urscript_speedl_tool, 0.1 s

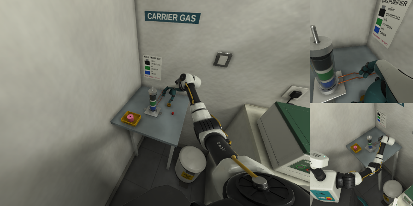R 91 523 637, -41 89 -18, -46 -3 89, 67, tips 15 6 124, 24 88 126, 7 87 126, -10 40 66, -21 39 60. Base. Head -25 40. Camera 618, 1 67 74, 100 -1 0

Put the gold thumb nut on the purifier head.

speedl(in_tool([-0.050, -0.003, 0.018, 0.02, -0.67, -0.08]), a=5)
rq_move(78)
set_thumb([0.000, 0.000, 0.000])
set_index([0.000, 0.000, 0.000])
set_middle([0.000, 0.000, 0.000])
set_ring([0.000, 0.000, 0.000])
set_little([0.000, 0.000, 0.000])
set_base([0.000, 0.000, 0.00])
set_head([0.00, 0.00])
